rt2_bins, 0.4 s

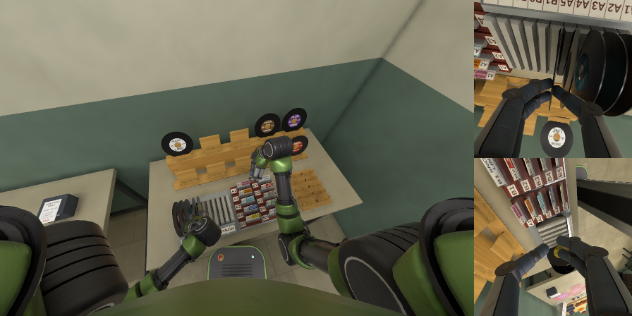R 441 -79 324, -25 28 -93, -97 -8 24, 12, tips 0 -15 145, 12 14 147, -12 14 147. L 300 179 189, 53 5 -85, -24 97 -9, 0, tips 0 6 145, 12 -7 146, -12 -8 147. Base. Camera 103 -1 974, 56 -1 -83, -2 -100 0

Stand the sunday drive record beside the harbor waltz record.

0 128 128 128 128 128 128 232 128 128 128 128 128 128 128 128 128 128 127 125 128 128 128 254 128 128 128 128 128 128 128 128 128 128 128 128
